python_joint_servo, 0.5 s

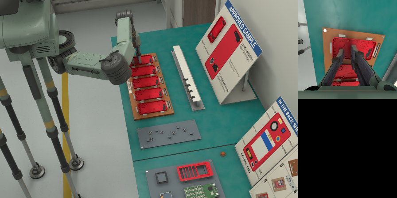R joints 56 107 -75 137 -75 86 -14, 554 92 33, 13 1 -99, 99 12 13, 19. Torso joints 549. Base. Camera 423 -1399 1203, 9 71 -70, 98 -17 -5
arm.servo_j([0.978, 1.860, -1.313, 2.394, -1.311, 1.498, -0.236])
arm.gripper.move(0.019)
torso.move(0.549)
base.move(0.000, 0.000, 0.000)

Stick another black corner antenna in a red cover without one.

arm.servo_j([1.037, 1.870, -1.263, 2.342, -1.253, 1.514, -0.171])
arm.gripper.move(0.022)
